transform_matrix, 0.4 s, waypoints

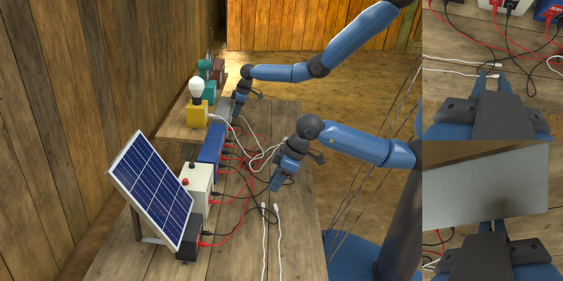R 621 -403 49, 22 1 -98, 0 -100 -1, 12. L 435 218 125, 34 0 -94, -1 -100 0, 28. Base. Camera 485 1048 769, 15 -84 -51, -98 -17 -1
right matrix: 0.975 0.004 0.222 0.621 0.002 -1.000 0.008 -0.403 0.222 -0.007 -0.975 0.049; gripper: 0.012
left matrix: 0.939 -0.010 0.343 0.435 -0.010 -1.000 -0.002 0.218 0.343 -0.001 -0.939 0.125; gripper: 0.028
base: 0.000 0.000 0.000

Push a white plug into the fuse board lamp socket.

right matrix: 0.970 0.005 0.244 0.631 0.005 -1.000 0.001 -0.405 0.244 0.001 -0.970 0.051; gripper: 0.000
left matrix: 0.940 -0.010 0.341 0.437 -0.010 -1.000 -0.002 0.218 0.341 -0.001 -0.940 0.124
base: -0.001 0.000 -0.001
